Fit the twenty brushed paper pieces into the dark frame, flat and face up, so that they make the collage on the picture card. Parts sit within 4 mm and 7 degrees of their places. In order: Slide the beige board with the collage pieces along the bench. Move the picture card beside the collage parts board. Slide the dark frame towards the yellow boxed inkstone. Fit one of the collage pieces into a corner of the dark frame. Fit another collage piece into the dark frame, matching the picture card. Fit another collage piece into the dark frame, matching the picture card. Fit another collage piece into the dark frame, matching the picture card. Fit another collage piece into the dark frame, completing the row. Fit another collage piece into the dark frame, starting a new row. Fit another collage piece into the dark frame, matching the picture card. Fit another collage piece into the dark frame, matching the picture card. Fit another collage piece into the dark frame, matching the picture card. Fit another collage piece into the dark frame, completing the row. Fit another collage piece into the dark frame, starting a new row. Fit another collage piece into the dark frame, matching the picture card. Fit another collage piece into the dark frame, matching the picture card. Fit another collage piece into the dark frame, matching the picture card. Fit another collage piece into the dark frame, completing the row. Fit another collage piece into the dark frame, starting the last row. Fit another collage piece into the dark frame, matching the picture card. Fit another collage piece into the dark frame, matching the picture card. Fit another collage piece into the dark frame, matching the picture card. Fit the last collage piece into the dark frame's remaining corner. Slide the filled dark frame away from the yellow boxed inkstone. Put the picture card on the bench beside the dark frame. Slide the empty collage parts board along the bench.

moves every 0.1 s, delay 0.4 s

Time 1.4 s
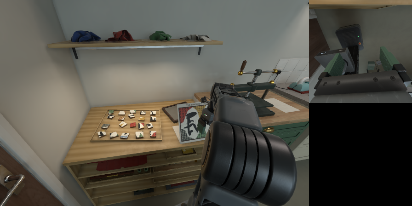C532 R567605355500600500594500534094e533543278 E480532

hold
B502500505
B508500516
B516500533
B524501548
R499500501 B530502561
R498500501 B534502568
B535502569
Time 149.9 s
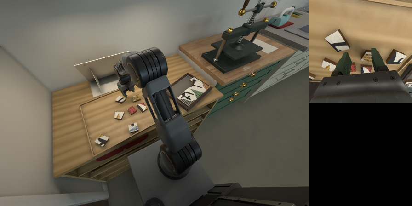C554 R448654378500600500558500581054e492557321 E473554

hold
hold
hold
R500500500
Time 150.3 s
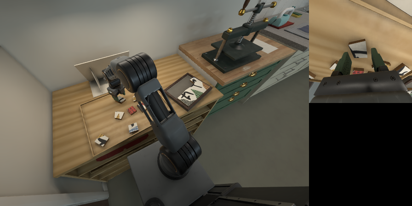C554 R440658375501600500549500587054e486560321 E473554

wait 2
R500507499500499500500
R501514497500498500500
R501515498
R500511499
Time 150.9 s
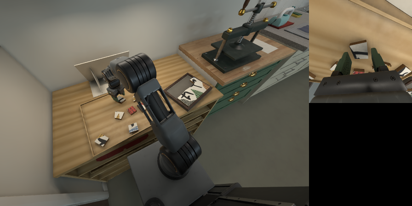C554 R440658375500600500549500587054e486560321 E473554

R500506500
R500502500
hold
R500500500500500501490
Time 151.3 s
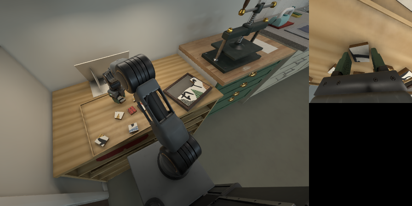C554 R441663374500600500547500588054e485562322 E473554

hold
R500500500500500500500
hold
hold
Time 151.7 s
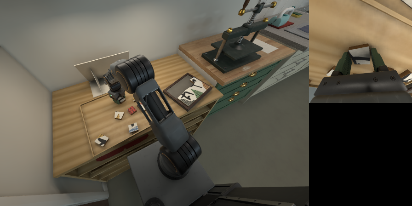C554 R441664374500600500547500588054e485562323 E473554

hold
R500500500500500500497
hold
hold
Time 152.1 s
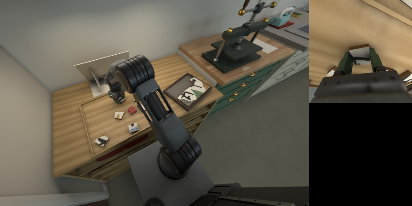C554 R441664374500600500547500588045e485562323 E473554

hold
R500491500
R502482501
R512478503500497500500
R524480507500493500500
R537487511500488500500
R548495514500485500500
R554499516500484500500
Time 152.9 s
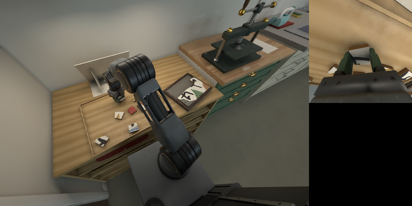C554 R443658375500600500546500589045e488559321 E473554

R555500517500484500500
R554500516500484499500
R554500516500484499500
R554500516500483499500
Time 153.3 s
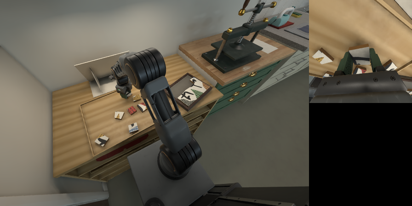C554 R459654379499600500530500596045e498554321 E473554

R554500516501483500500
R554500516501484500500
R554500516500484499500
R554500516500483499500
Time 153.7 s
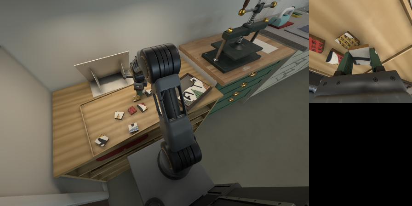C554 R485654387500600500502500600045e508552324 E473554

R554500516500483499500
R554500516500484500500
R555500517500484500500
R554500516501484499500
